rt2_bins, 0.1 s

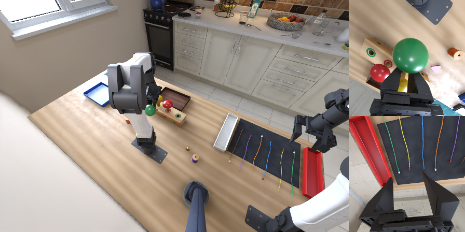R 397 -296 124, 0 -3 -100, -4 100 -3, 75. L 213 376 119, -6 -17 -98, -39 91 -14, 16. Camera -97 40 638, 51 33 -79, 54 -84 0

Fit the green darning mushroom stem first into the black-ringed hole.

0 128 128 128 128 128 128 0 129 136 129 122 128 162 215
